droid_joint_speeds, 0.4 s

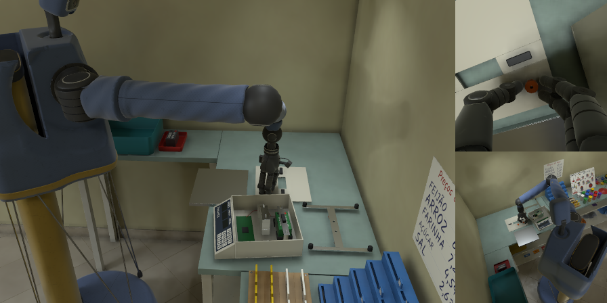R joints 97 45 -120 102 -64 -1 -69, 737 -310 31, 0 0 -100, -81 -58 0, 29, tips 0 -27 176, 15 25 178, -15 24 178. Torso joints 744. Base. Camera -79 -1553 1048, 39 78 -49, 89 -45 -1

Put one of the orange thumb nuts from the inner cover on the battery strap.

[0.00, 0.00, 0.00, 0.00, 0.00, 0.00, 0.00, 0.90, 0.000, 0.014, 0.000, 0.000, -0.014, 0.000, 0.000, -0.013, 0.000, 0.000, 0.000, 0.000, 0.000]
